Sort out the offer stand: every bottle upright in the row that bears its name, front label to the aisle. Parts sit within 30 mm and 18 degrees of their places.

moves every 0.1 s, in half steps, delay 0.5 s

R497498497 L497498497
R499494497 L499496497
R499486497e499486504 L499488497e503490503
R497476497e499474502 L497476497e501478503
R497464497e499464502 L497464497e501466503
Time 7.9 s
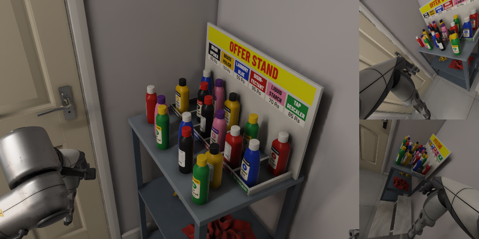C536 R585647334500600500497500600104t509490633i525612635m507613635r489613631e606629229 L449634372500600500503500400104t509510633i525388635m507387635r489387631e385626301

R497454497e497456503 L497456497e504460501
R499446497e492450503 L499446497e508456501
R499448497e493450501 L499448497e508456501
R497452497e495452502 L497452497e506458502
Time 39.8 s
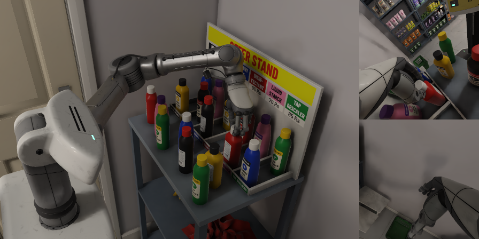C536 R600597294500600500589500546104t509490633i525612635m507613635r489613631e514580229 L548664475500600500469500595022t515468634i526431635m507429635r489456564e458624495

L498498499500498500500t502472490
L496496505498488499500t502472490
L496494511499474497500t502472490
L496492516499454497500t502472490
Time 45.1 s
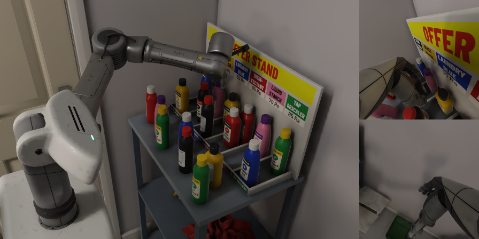C536 R600597294500600500589500546104t509490633i525612635m507613635r489613631e514580229 L536651535527596512539501408047t513481634i526418636m506418635r489456571e442605494

L487518544507496488500
L494506519
hold
hold
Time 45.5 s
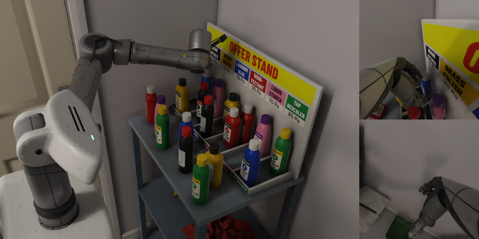C536 R599597294500600500589500546104t509490633i525612635m507613635r489613631e514580229 L527653560541589522546500411047t513481634i526418636m506418635r489457571e433611496

hold
hold
hold
L501498498
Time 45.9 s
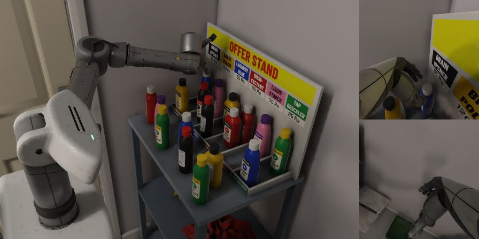C536 R599597294500600500589500546104t509490633i525612635m507613635r489613631e514580229 L525657569546585526548500412047t513481634i526418636m506418635r489457571e431612496

L501498496
hold
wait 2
L514512508t501497500i500504500m500504500
L529528514t501493500i500508500m500507500
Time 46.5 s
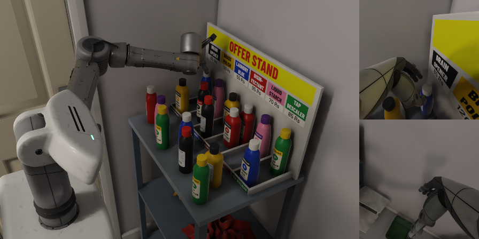C536 R599597294500600500589500546104t509490633i525612635m507613635r489613631e514580229 L525657569546585526549500413047t513481634i526418636m506418635r489457571e432612496

L524532510t502490500i500511500m500510500
L507526503t502489500i499511500m500511500
L496514499t502490500i499506500m500505500
L495506496t500502500m500501500
Lt500492498i499506498m500505498r500500499
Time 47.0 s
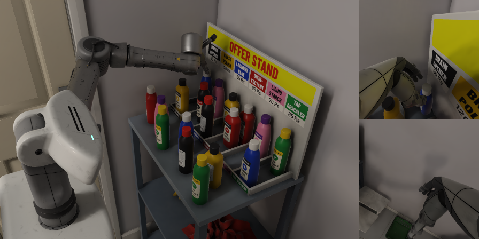C536 R599597293500600500589500546104t509490633i525612635m507613635r489613631e514580229 L527658570546585526548500413043t514479634i526420636m506420635r489457571e436614497

Lt501481493i498512496m500511495r500500497
L500504500t503471490i498515495m500514494
Lt502472490r500500497
Lt502472490i498516495m499514495r500500497
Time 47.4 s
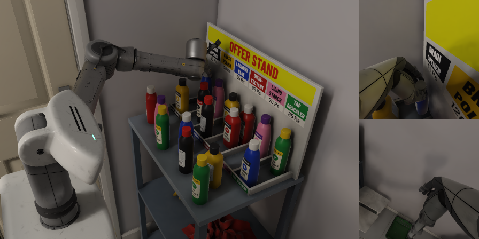C536 R599597294500600500589500546104t509490633i525612635m507613635r489613631e514580229 L529663571546585526548500413025t515470635i526429636m507428636r489457571e436615497

L498500499t502472490r500500497
L498492499t502472490r500500497
L499480497t502472490r500499497
L499454497t502472490r500499497
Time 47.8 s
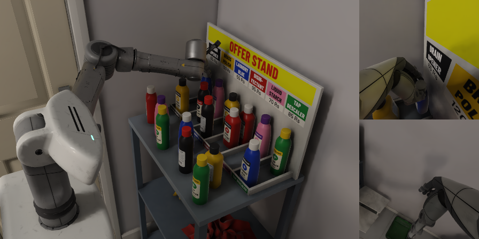C536 R600597294500600500589500546104t509490633i525612635m507613635r489613631e514580229 L529663571546585526548500413023t515469634i526431635m507430635r489457568e437615497

L497436497t502472490r500499497
L495448496t502472490r500499498
Lt502472490
Lt502472490r500498499
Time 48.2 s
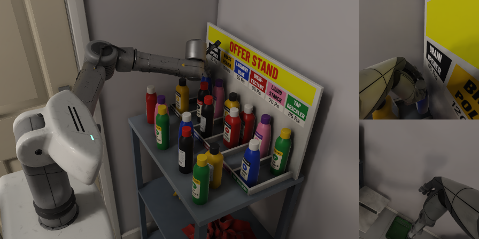C536 R600597294500600500589500546104t509490633i525612635m507613635r489613631e514580229 L529663571546585526548500413023t515470634i526431636m506430635r489456565e437615497

Lt502472490m500513495
L499494497500502500500t502472490
L499480493499508502500t502472490
L498462488500518506500t502472490
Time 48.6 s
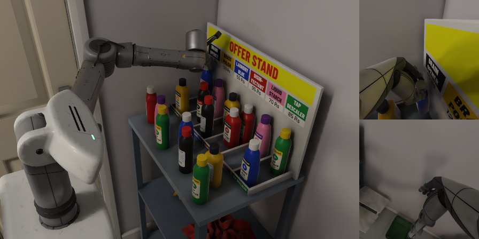C536 R599597294500600500589500546104t509490633i525612635m507613635r489613631e514580229 L529654571546585526549500413023t515470634i526431636m506430635r489455561e436613497

L486436477500532504500t502472490e465472495
L472414467499544502500t502472490e437464490
L459398462500550500500t502472490i497515495
L454394458500554500500t502472490
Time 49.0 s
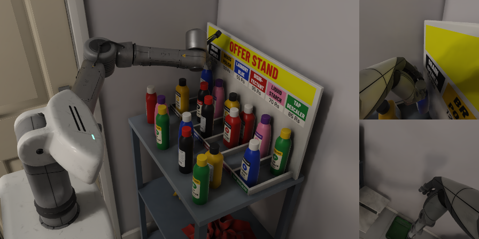C536 R600597294500600500589500546104t509490633i525612635m507613635r489613631e514580229 L529654571546585525547500412023t515470634i526431636m507430635r489453560e436612496

L452398453500558500500t502472490
L451412446498558499500t502472490
L448442432498558499500t502472490
L448478419500558500500t502472490
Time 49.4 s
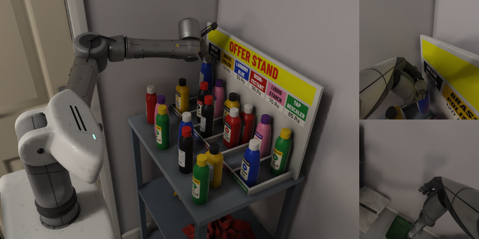C536 R600597294500600500589500546104t509490633i525612635m507613635r489613631e514580229 L526640565548587513524501403023t515470634i526431636m507430635r489453560e424606494

L456520411500556500500t502472490
L465552409498554499500t502472490
L475574411498552499500t502472490
L482584415498550499500t502472490
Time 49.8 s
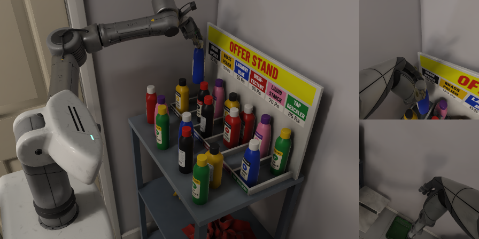C536 R599597294500600500589500546104t509490633i525612635m507613635r489613631e514580229 L516621554550587493483501401023t515470634i526431636m507430635r489453560e408603491

L483590418497550501500t502472490
L484590422497548501500t502472490
L483588429498544499500t502472490
L485584440498536499500t502472490
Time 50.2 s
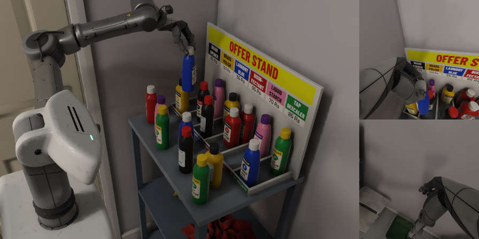C536 R599597294500600500589500546104t509490633i525612635m507613635r489613631e514580229 L508628535543587475447502416023t515470634i526431636m507430635r489453560e393605486

L487572458497526501500t502472490
L491556475497516501500t502472490
L496538490t502472490
L498524495t502472490
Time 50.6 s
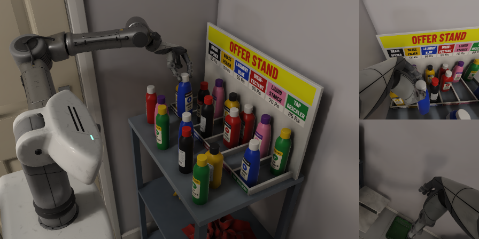C536 R599597294500600500589500546104t509490633i525612635m507613635r489613631e514580229 L505647518531587461421502439023t515470634i526431636m507430635r489453560e388606484

L497510497t502472490i498515495
Lt502472490
Lt502472490
Lt502472490
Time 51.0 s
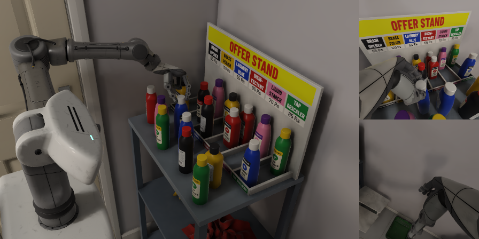C536 R599597294500600500589500546104t509490633i525612635m507613635r489613631e514580229 L502661511525586456412501453023t515470634i526431636m507430635r489453560e388607484

L498502499t501479493i498511496m499510496
L498500499t500493498i499504499m500504499
Lt500501500i500499500m500499500
hold
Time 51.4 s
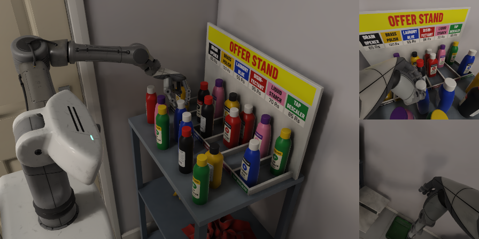C536 R599597294500600500589500546104t509490633i525612635m507613635r489613631e514580229 L502663511525586456412501453023t515470634i526431636m507430635r489453560e389607484

L498498499i500499500m500499500
L497492503t500501500m500499500
L493484506500498500500t500503500i500497500m500497500
L491466518502490501500t499506500i499492500m500493500r500501503
L490454530504480501500t499508500i499489499m500491500r500501506
L498456542503460503500m500493500r500501506
L512464546504442506500i500496500r500501506
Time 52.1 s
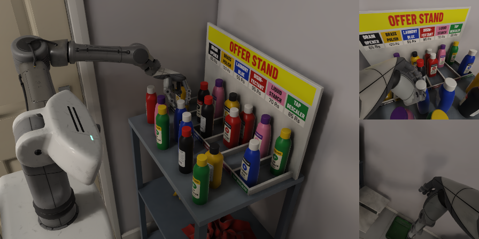C536 R599597294500600500589500546104t509490633i525612635m507613635r489613631e514580229 L502663511524586456412501453027t515472634i526429636m507428636r489453560e389607484

L525476545504432506500r500502505
L536488540504430506500r500502504
L539494537505430504500
L542496536507428505500
